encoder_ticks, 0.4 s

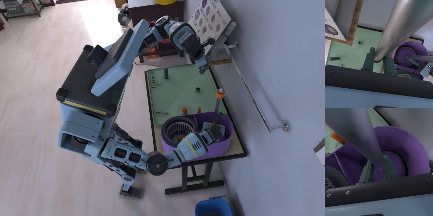R joints 84 7 -56 58 82 -64 -48, 626 53 908, 10 70 -70, 99 -15 -1, 24. L joints 137 32 -89 94 81 -110 72, 552 217 1207, 38 36 -85, 32 -92 -24, 20. Torso joints 444. Base. Camera 511 -683 1959, -15 62 -77, 99 14 -7
3000,2132,1414,2708,2983,1316,1507,24,3611,2409,1036,3119,2966,798,2862,20,444,0,0,2048

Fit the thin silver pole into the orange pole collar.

3001,2131,1414,2708,2983,1315,1508,1,3656,2221,1021,2892,2904,778,2970,0,443,0,0,2048
